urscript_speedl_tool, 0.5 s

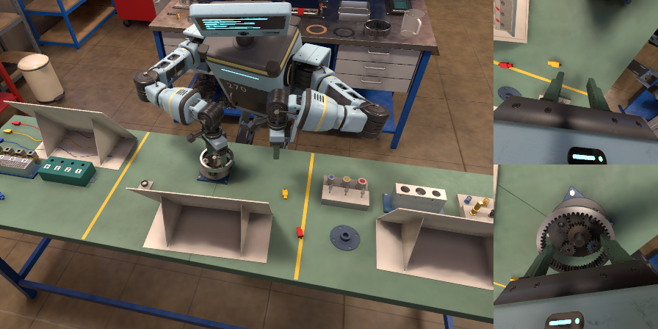R -149 975 973, 0 100 -1, -58 1 81, 89. L 74 887 914, 0 100 1, 4 -1 100, 44. Base. Camera 1055, -2 72 69, 100 3 0

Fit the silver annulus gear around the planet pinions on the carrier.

speedl(in_tool([0.004, 0.005, 0.004, 0.00, 0.00, 0.02]), a=5) # right
rq_move(30) # right
speedl(in_tool([0.000, 0.000, 0.000, 0.00, 0.00, 0.00]), a=5) # left
rq_move(153) # left
set_base([0.000, 0.000, 0.000])
